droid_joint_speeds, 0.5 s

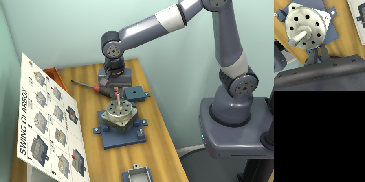R joints -9 28 83 0 69 -80, 501 66 84, -1 -1 -100, 100 -2 -1, 14. Torso joints 419. Base. Camera 417 885 791, 1 -77 -63, -100 0 -1

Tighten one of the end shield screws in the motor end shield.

[0.00, 0.01, -0.01, -0.01, -0.01, -1.07, 0.94, 0.000, 0.000, 0.000, 0.000]
